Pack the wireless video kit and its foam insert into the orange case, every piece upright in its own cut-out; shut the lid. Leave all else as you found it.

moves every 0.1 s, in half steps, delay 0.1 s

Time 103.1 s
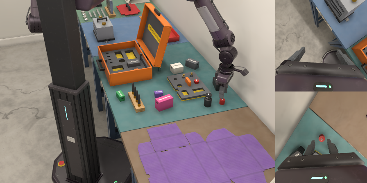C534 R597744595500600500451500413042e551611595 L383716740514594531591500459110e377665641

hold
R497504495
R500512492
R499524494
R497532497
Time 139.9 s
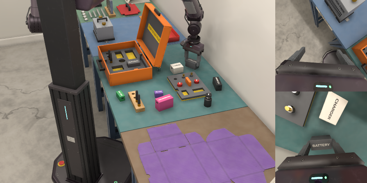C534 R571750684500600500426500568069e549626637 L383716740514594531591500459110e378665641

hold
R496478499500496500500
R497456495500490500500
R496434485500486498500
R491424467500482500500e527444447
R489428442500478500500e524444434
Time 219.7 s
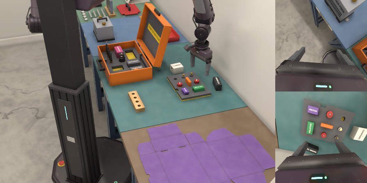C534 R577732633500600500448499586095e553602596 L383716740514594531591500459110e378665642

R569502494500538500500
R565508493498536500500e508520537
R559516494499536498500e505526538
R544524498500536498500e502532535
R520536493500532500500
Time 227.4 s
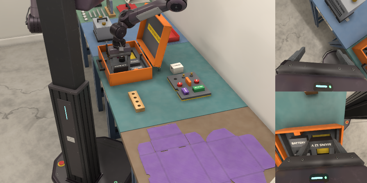C534 R472738655500600500404500473077e541638637 L383716740514594531591500459110e377665641

hold
hold
R503500497
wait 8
R498500500
hold
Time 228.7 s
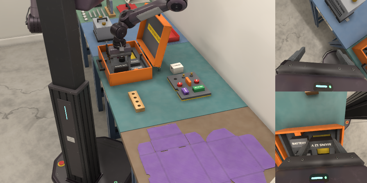C534 R472738655500600500404500473077e542638636 L383716740514594531591500459110e377665641

hold
R499498498
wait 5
R499502498
R497508497
R497514497500498500500
R499520498
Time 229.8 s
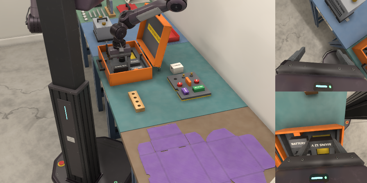C534 R472739654500600500404500473077e541639637 L383716740514594531591500459110e377665641

R500524500
R500526500
R499524498
R499516498
R500508498
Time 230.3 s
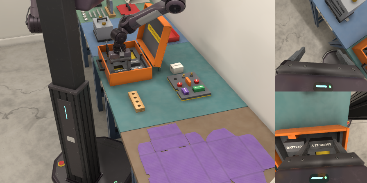C534 R472746654500600500404500472077e540641637 L383716740514594531591500459110e377665641

hold
hold
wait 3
R500504498500502500510
R500504498500502500507
R500504498500500500500
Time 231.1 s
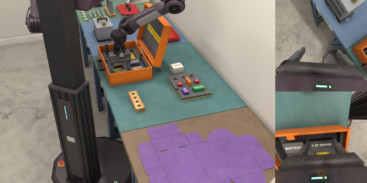C534 R472747654500600500404500472077e539641637 L383716740514594531591500459110e377665641

hold
hold
hold
hold
hold
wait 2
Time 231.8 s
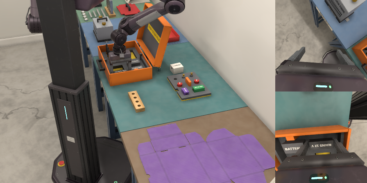C534 R472747654500600500404500472084e539641637 L383716740514594531591500459110e378665641

R498478500
R498456500e512484501
R500434498e516480500
R507424496502500500492e523474491
R540448481506500501500
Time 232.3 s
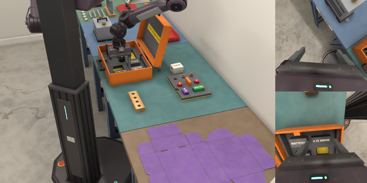C534 R472736655500600500404500472084e541638637 L383716740514594531591500459110e377665641

R574480464512498503500
R595502455513498505500
R599510456515498506500
R599512458517498504500
R598510460517500504500
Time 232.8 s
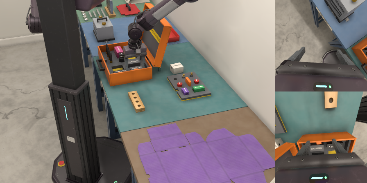C534 R494733645496599510404499471076e553619614 L383716740514594531591500459110e378665641

R598512462516498504500
R599512464516498504500
R601512473514498503500
R602512486514498503500
R600512512515498506500
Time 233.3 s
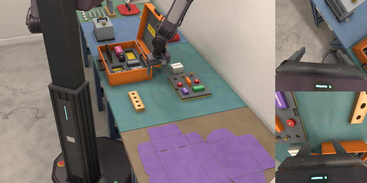C534 R524737636491596526405500469076e552602593 L383716740514594531591500459110e378665642

R592508539515500506500
R572504569514500503500
R552500593514498503500
R537498604514498503500
R529498604516500504500
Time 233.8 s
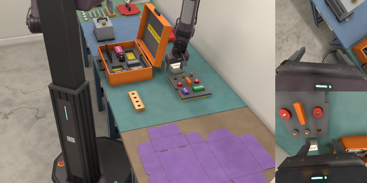C534 R543738653487592537405500468076e553604596 L383716740514594531591500459110e378665642

R523500592515500506500
R519504575513498505500
R511510548514498503500
R503514523514498503500
R498510508510500502500
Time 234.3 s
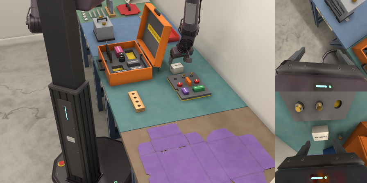C534 R548740673482585549406500467076e554611606 L383716740514594531591500459110e378665641

R498502501
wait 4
R498498500
hold
hold
hold
R498498501
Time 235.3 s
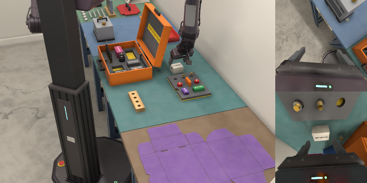C534 R548741674482584551406500467076e554613607 L383716740514594531591500459110e378665642

hold
hold
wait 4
R497506497
R495514495e500510516
R495522495
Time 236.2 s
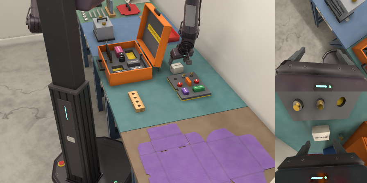C534 R548743674482584551406500467076e554614608 L383716740514594531591500459110e378665641

R499526498
R497524497
R498516500
hold
hold
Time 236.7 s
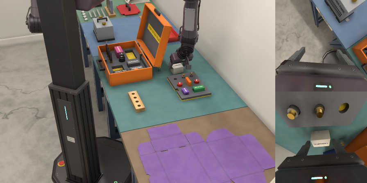C534 R548748673482584551406500467076e553618611 L383716740514594531591500459110e377665641

hold
R498498500500500500460
R498498500500500500460
R496498499500500500460
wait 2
R498498500500500500460
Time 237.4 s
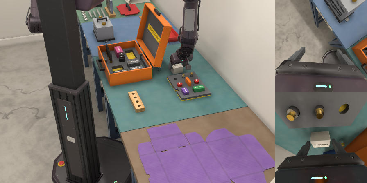C534 R548748673482584551406500467061e553619611 L383716740514594531591500459110e377665641

R498500500500500500490
R498500500500500500490
R498500500500500500490
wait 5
R499480498
R497456495
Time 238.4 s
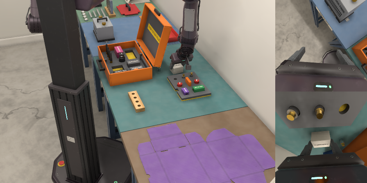C534 R548748673481584551406499467059e553619611 L383716740514594531591500459110e377665641

R495434488500502498500
R488422474
R477422449
R470430429
R463450413
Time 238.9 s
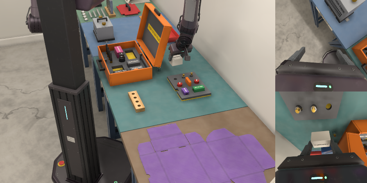C534 R544728663483584551405500468059e553601594 L383716740514594531591500459110e378665641

R459472406500502502500
R457486403
R454494402
R442498410
R429500421
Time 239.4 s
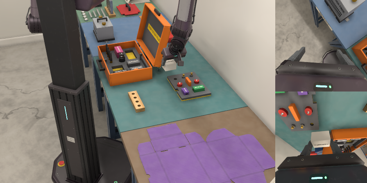C534 R533724639483584551405500469059e549593585 L383716740514594531591500459110e377665642

R412500454500502498500
R401498493
R402498530
R408500556500500502500
R413500570
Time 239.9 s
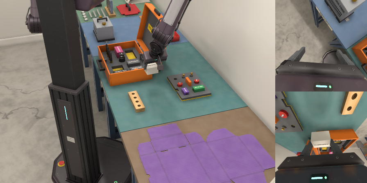C534 R509724636484584551405500470059e550596588 L383716740514594531591500459110e377665642

R417498572
R416498568500502500500
R414498568
R414498568
R415500570
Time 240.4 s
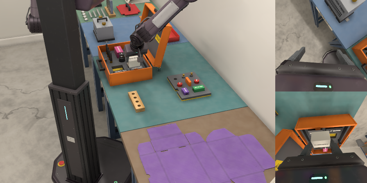C534 R486724655484584552404500471059e552614599 L383716740514594531591500459110e377665642

R416508566
R421518561500502500500
R439534547
R460546529
R481544512e477534527
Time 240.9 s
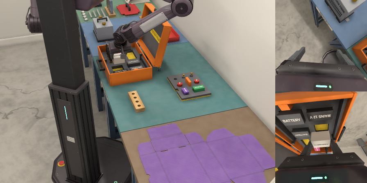C534 R466732672484584552404500472059e544638616 L383716741514594531591500459110e377665641

R494534501e486520517
R500518498e494508507
Re498502501
hold
hold
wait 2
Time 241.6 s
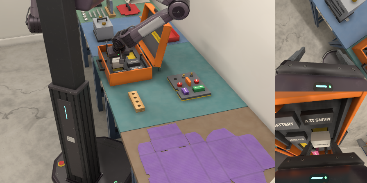C534 R466737673484584552404500472059e542640619 L383716740514594531591500459110e378665641

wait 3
R499498498500502498500
hold
R499500498502500500500
hold
hold
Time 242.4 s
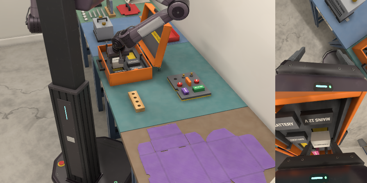C534 R466737672485584552404500472059e542641618 L383716740514594531591500459110e378665641

hold
hold
R499498498
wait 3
R500502500
R500508502
R500514502
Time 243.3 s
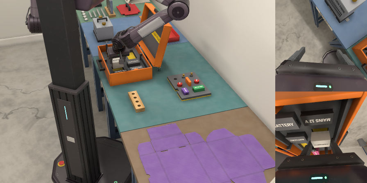C534 R466737672485584552404500472059e542641618 L383716740514594531591500459110e378665641

R500520500
R500524498
R499526498
R499524498
R499518498
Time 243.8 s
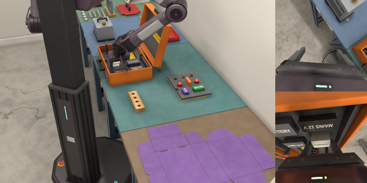C534 R466744673485584553404500472059e540643619 L383716740514594531591500459110e378665641

hold
hold
R499504498498500500510
hold
hold
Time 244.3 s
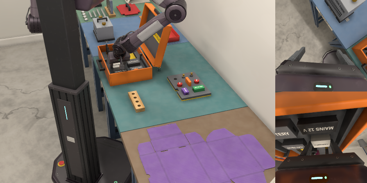C534 R466745673485584552404500472059e539644619 L383716740514594531591500459110e377665641

hold
hold
hold
R498480500
R500464500500498500500
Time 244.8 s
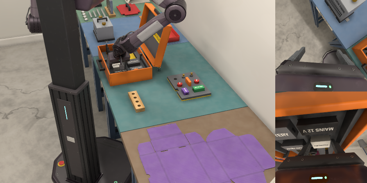C534 R466744673485584552404500472069e539644619 L383716741514594531591500459110e378665641

R502462499500486500500e524470502
R506464499500474500529
R512462503502468500500
R514462503500466500500
R516460502500464500500
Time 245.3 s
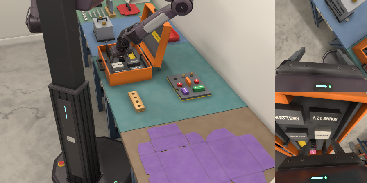C534 R468735673475584548411500454070e546635619 L383716741514594531591500459110e378665642

R516458502500464500500
R516462502500466500500
R516466502500466500500
R512470501500466500500
R510474500500466500500e512468509
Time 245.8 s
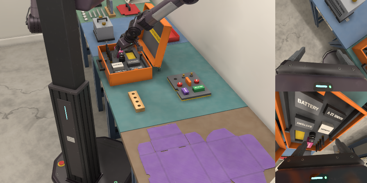C534 R473724674461584537431500427098e552622616 L383716740514594531591500459110e378665641

R509478498500466500500
R509480498498466500500
R512472503496470493500
R520462511493472486500
R529444517492474484500
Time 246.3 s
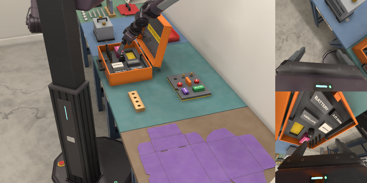C534 R476717675454586522457500410098e555615619 L383716740514594531591500459110e378665641

R538428523492474482500
R544418529494474482500
R548416532494476482500
R554416534496476481500e505454532
R557418536496474481500
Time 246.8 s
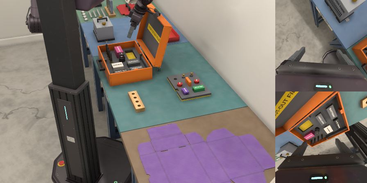C534 R488697682466594507480500402098e557605625 L383716740514594531591500459110e378665641

R563424538496474481500
R568430541498474481500
R574440543500474482500e495456530
R578452542500474482500e492446533
R575464539501474480500e490440535
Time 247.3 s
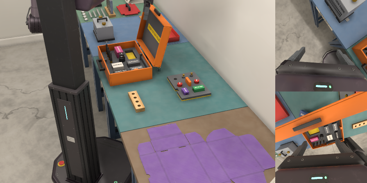C534 R510677694484599499507500400098e556590634 L383716740514594531591500459110e378666642

R566476534503474480500e489444530
R548486524503474480500e490462526
R532492514504476483500e491476520
R515496506503486488500e495486511
R504498501e496492509
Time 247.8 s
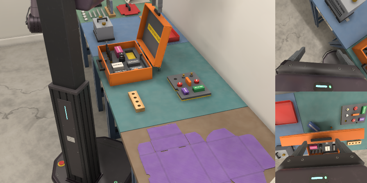C534 R522674701499600499527500404098e554581639 L383716741514594531591500459110e377665641

Re499500504
hold
hold
R500508498
R501516496
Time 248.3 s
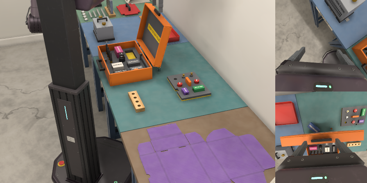C534 R522674701500600500528500404098e554581639 L383716740514594531591500459110e378665641

R501518496
R499518498
R499516498
R499510498
R499504498
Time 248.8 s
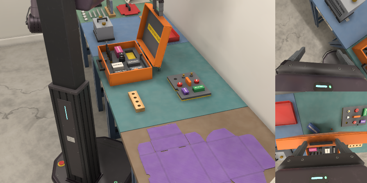C534 R523679700500600499528499404098e554583640 L383716740514594531591500459110e378665641

hold
hold
R496500499502500500470
hold
R499498498
hold
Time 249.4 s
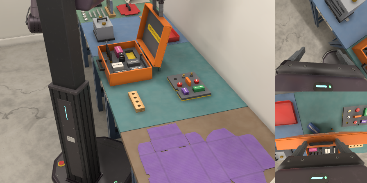C534 R523680701500600500528500404098e554583640 L383716740514594531591500459110e378665641

hold
hold
hold
hold
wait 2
R487494495
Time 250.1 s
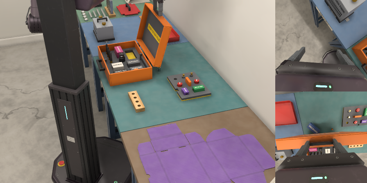C534 R523679701500600500528501404080e555583639 L383716741514594531591500459110e378665641

R472490489
R454486485
R443486480
R429486477
R416490474e488492532
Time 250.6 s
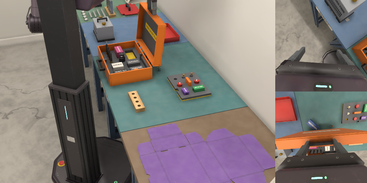C534 R513677698501600500528500404080e554582642 L383716741514594531591500459110e378665641

R408496472e480492547
R400504470e473498559
R398514469
R400522470
R403532468
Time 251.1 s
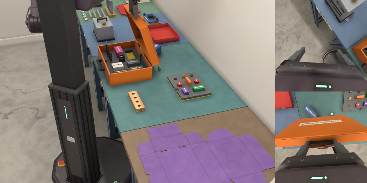C534 R488678691501600500528500404080e548581656 L383716740514594531591500459110e377665641

R405540469
R410550472
R414558473
R420568474e436556552
R428574476e438560543
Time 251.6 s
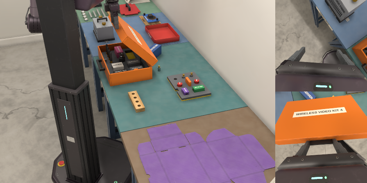C534 R463691684502600501528500404080e531591678 L382716740514594531591500459110e377665641

R437578479e445568530
R445584481e452570519
R453588482e452566513
R461590484
R470586489
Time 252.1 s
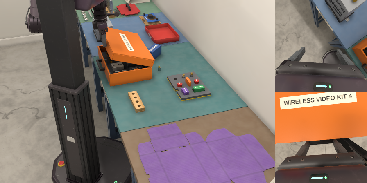C534 R446717679501600500528500404080e510613688 L382716741514594531591500459110e378665641

R480574491
R487552493
R493534494
R497516495
hold
